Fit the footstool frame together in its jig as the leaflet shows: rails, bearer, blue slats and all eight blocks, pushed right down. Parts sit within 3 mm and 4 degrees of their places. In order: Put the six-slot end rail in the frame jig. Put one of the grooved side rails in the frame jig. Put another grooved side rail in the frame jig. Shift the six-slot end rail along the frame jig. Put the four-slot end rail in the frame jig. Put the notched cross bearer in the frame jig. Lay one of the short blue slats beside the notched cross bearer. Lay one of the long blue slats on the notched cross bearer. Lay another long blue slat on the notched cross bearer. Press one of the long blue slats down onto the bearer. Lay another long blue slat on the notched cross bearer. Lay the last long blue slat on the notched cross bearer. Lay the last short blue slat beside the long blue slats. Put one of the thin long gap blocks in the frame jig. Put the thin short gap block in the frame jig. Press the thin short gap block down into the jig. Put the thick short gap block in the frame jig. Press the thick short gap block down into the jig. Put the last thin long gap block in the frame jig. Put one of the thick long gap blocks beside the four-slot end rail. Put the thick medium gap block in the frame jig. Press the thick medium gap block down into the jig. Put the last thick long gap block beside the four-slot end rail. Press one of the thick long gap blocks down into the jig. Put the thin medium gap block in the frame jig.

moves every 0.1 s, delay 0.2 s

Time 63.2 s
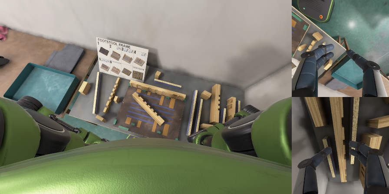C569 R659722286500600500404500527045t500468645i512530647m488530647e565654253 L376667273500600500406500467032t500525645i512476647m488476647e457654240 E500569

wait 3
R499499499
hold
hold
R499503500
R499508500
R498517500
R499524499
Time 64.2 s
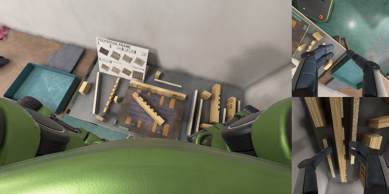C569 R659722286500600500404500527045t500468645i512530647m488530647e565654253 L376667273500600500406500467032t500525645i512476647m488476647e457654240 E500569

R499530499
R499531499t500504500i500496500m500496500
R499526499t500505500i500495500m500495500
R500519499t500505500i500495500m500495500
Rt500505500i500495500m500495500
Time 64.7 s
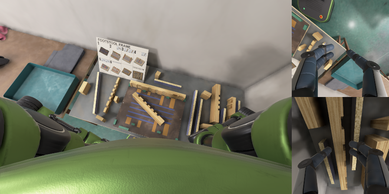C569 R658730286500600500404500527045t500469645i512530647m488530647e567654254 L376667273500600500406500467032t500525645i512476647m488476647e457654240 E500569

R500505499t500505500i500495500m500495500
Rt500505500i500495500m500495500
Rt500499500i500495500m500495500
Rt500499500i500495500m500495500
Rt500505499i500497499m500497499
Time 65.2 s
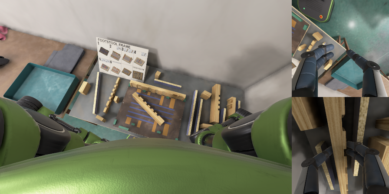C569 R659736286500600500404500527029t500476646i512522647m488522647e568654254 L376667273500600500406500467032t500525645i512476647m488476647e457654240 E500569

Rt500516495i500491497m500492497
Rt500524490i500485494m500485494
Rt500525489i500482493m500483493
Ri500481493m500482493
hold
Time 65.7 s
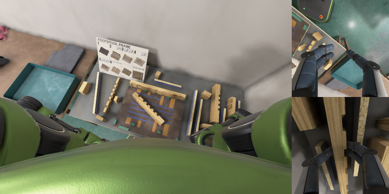C569 R658736286500600500404500527025t500478645i512520647m488520646e568654254 L376667273500600500406500467032t500525645i512476647m488476647e457654240 E500569

hold
R499490499
R499480499
R500460500
R499443500
R496428502500501500500
R488425503500503500500
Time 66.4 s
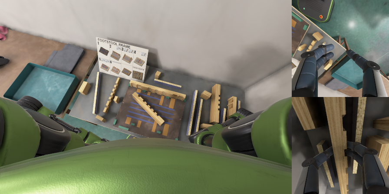C569 R658732286500600500404500527024t500479644i512520647m488520646e566654253 L376667273500600500406500467032t500525645i512476647m488476647e457654240 E500569

R469437510501509501500
R449454516501514502500
R433473520501519503500
R425484520501521503500
R421492518501522503500
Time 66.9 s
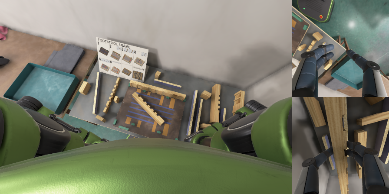C569 R651707289500600500406500534024t500479644i512520647m488520646e560655251 L376667273500600500406500467032t500525645i512476647m488476647e457654240 E500569

R420496515501523503500
R420498512501523503500
R420499511502523503500
R421499513505522502500
R422499517508520501500
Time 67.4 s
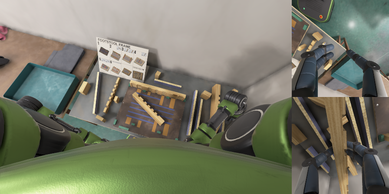C569 R621703296497600502420496560024t500479644i512520647m488520646e550654241 L376667273500600500406500467032t500525645i512476647m488476647e457654240 E500569

R425500524514518501500
R428501530518515501500
R429501531521515503500
R427500529521516506500
R425499522519518510500
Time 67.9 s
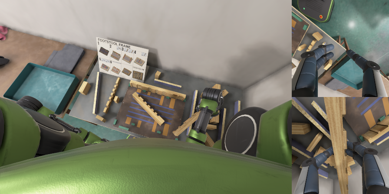C569 R593703302498599513437489577024t500479644i512520647m488520646e549652229 L376667273500600500406500467032t500525645i512476647m488476647e457654240 E500569

R424498516516519513500
R423498506512521516500
R422498498508522518500
R423498486503523518500
R425498477498523518500t500522491i500480492m500481493
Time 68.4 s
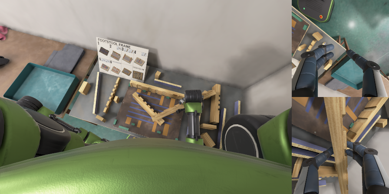C569 R564704313496592539458463583024t500479644i512520647m488520646e557650220 L376667273500600500406500467032t500525645i512476647m488476647e457654240 E500569

R428498467492522516500
R432499459488520513500
R437499451485518508500
R442500444483516504500
R447500439482515498500
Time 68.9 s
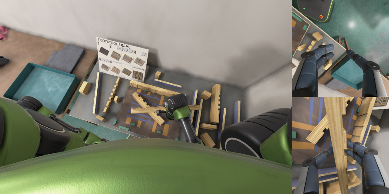C569 R534703307489590542495458590024t500479644i512520647m488520646e569649219 L376667273500600500406500467032t500525645i512476647m488476647e457654241 E500569

R450502437483514495500
R448508443488514494500
R446516451492515495500
R456534466496512497500
R472548478498508499500
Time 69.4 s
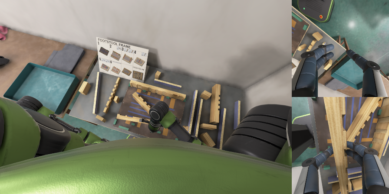C569 R510704282498597522517478596024t500479644i512520647m488520646e579650229 L376667273500600500406500467032t500525645i512476647m488476647e457654241 E500569

R488550489
R496540495
R500524498
hold
hold
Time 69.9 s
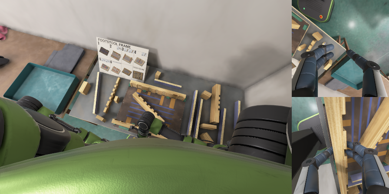C569 R499720273504598520527480594024t500479644i512520647m488520646e577652238 L376668273500600500406500467032t500525645i512476647m488476647e458654240 E500569

R500500499
hold
hold
R500503499501500500500
R501507499
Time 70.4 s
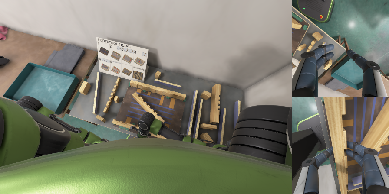C569 R499723273503598519527481594024t500479644i512520647m488520646e577652238 L376667273500600500406500467032t500525645i512476647m488476647e457654241 E500569

R501511499502500500500
R500510499
R500507499
R500503499
R503501499
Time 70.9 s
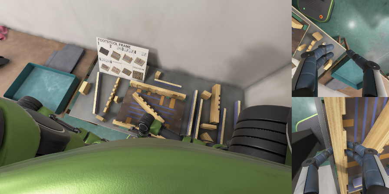C569 R499727273503598521527479594024t500479644i512520647m488520646e577652238 L376667273500600500406500467032t500525645i512476647m488476647e457654241 E500569

R505500498
R505501498499500499500
R502501498
R500503499499500498500
R499503499499500497500
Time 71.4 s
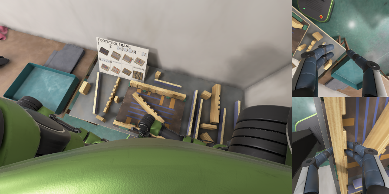C569 R500728273503598521527479594024t500479644i512520647m488520646e577652238 L376667273500600500406500467032t500525645i512476647m488476647e457654241 E500569

R499502499
R499500498
R499499497
R498498496
R499499499496500502500
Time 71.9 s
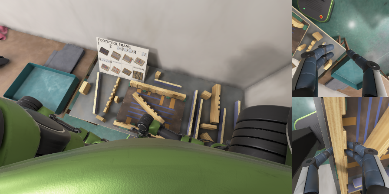C569 R500729273506598520527479594024t500479644i512520647m488520646e576652239 L376668273500600500406500467032t500525645i512476647m488476647e458654240 E500569

R500499503491500503500
R501501507487500504500t500521492i500479491m500481492
R502502508486500504500
R501505506489500504500
R501506503
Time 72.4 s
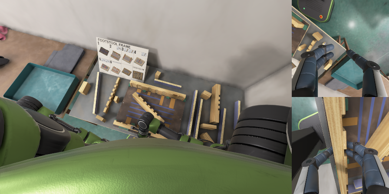C569 R499730273504599513527486595024t500479644i512520646m488520646e573653238 L376667273500600500406500467032t500525645i512476647m488476647e457654240 E500569

R500508500
R500508499
R499506499
hold
hold
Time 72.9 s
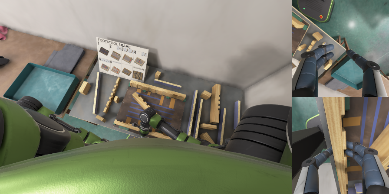C569 R500733274501600503527497596024t500478645i512519646m488519646e570653239 L376667273500600500406500467032t500525645i512476647m488476647e457654240 E500569

hold
R500503499t500517494i500485494m500486495
Rt500506499i500495499m500495499
Rt500499500i500501500m500501500
Rt500497500i500501500m500502500
Rt500496500i500502500m500502500
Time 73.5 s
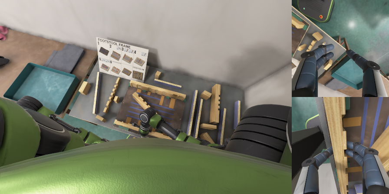C569 R500733275501600503527497596025t500478645i512521646m488521646e570653239 L376667273500600500406500467032t500525645i512476647m488476647e457654241 E500569

Ri500502500m500502500
Rt500499500
hold
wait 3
R500493499
R500483499t500497500i500504500m500504500
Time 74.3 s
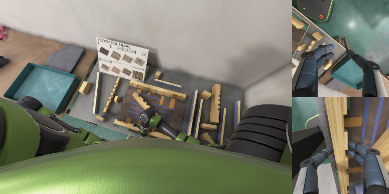C569 R500734274501600503527497596033t500474645i512524647m488524646e570653239 L376667273500600500406500467032t500525645i512476647m488476647e457654241 E500569

R500466500t500496500
R501453504500502500500i500504500m500504500
R502453522500507500500t500495500i500505500m500505500
R503461542499514500500
R503475560499519500500t500495501i500505500m500505500
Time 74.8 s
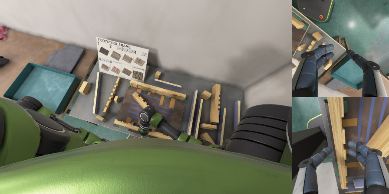C569 R500724275500600503528497596040t500471645i512528647m488528646e571653238 L376667273500600500406500467032t500525645i512476647m488476647e457654241 E500569

R504486569498523500500i500503500m500503500
R504495573499524500500t500498500
R505500573499524500500
R504506570499523500500
R504511563500521500500
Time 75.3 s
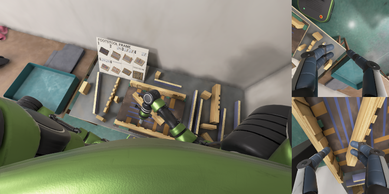C569 R500715299500600501553499585051t500465646i512533647m488533646e562655243 L376667273500600500406500467032t500525645i512476647m488476647e458654240 E500569

R504515547500516500500
R503516530501510500500
R502512514
hold
hold
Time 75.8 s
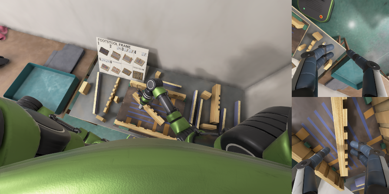C569 R501720319500600499571500570051t500465645i512533647m488533646e553654256 L376667273500600500406500467032t500525645i512476647m488476647e458654240 E500569

hold
hold
hold
R501505499
R501511499
R501522499
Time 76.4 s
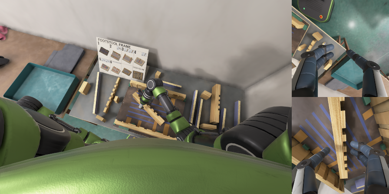C569 R501721321500600500572500570051t500465645i512533647m488533646e553654257 L376667273500600500406500467032t500525645i512476647m488476647e457654240 E500569

R500529499t500504500i500496500m500496500
R501530499t500505500i500495500m500495500
R500524499i500495500
R501514499t500505500i500495500m500495500
Rt500505500i500495500m500495500
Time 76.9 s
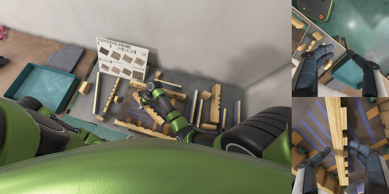C569 R501730320501600500572500570045t500468645i512531647m488531646e552654258 L376667273500600500406500467032t500525645i512476647m488476647e457654240 E500569

Ri500495500m500495500
Rt500504500i500495500m500495500
R500500499t500504500i500499500m500501500
Rt500504499i500496499m500497499
Rt500512496i500489497m500489497
Rt500520492i500481494m500482494
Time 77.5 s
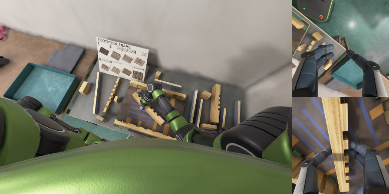C569 R501733320500600500572500570033t500474645i512525647m488525647e552654259 L376667273500600500406500467032t500525645i512476647m488476647e457654240 E500569

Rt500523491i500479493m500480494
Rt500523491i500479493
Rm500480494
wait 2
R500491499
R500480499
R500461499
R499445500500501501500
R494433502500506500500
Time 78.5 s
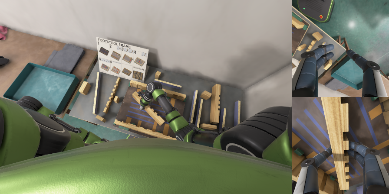C569 R501730320500600500572500570030t500477645i512524647m488524647e552654258 L376667273500600500406500467032t500525645i512476647m488476647e457654240 E500569

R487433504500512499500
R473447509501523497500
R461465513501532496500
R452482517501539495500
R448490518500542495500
